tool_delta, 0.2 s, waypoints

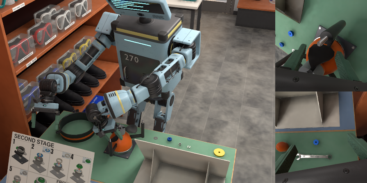R -480 1064 1278, -8 81 -59, -99 0 14, 110. L -129 1135 1261, 44 89 10, -89 42 18, 64. Base. Camera 1259, 0 56 83, 100 1 0

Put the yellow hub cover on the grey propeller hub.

R500500500 L499496487500500500500 B500500500
